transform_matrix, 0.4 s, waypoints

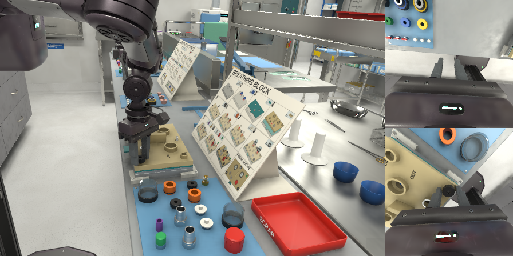R 369 -134 916, 0 0 -100, -75 -66 0, 34. L 368 389 1021, 0 0 -100, 0 -100 0, 27. Base. Camera 297 -837 1321, 27 87 -40, 96 -28 6
right matrix: 0.662 -0.749 0.001 0.369 -0.749 -0.662 -0.005 -0.134 0.004 0.002 -1.000 0.916; gripper: 0.034
left matrix: 1.000 0.002 0.003 0.368 0.002 -1.000 0.000 0.389 0.003 0.000 -1.000 1.021; gripper: 0.027
base: 0.000 0.000 0.000

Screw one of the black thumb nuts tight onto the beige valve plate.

right matrix: 0.997 0.081 0.001 0.369 0.081 -0.997 -0.005 -0.135 0.001 0.006 -1.000 0.917
left matrix: 1.000 0.002 0.004 0.368 0.002 -1.000 0.000 0.389 0.004 0.000 -1.000 1.021
